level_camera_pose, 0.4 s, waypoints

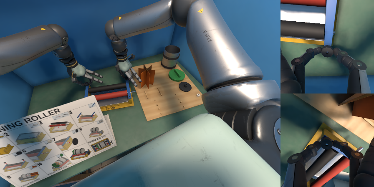R -93 493 490, 4 100 -1, 80 -4 -59, 25, tips 0 -23 145, 23 101 130, 0 19 146, -23 103 129. L -347 494 439, 6 100 1, -98 6 -20, 24, tips 0 22 145, 23 -102 130, 0 -20 147, -23 -103 129. Base. Head -27 54. Camera 1414, 0 81 59, 100 0 0
R477623373504600499580496441025t500500500i500500500m500500500r500500500 L413624360506600501402506480024t500500500i500500500m500500500r500500500 B500500500 E500500

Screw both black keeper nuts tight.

R477623372504600499580496440008t500506498i500500499m500492497 L413624360506600501402506480006t500486495i500506505m500519493r500506505
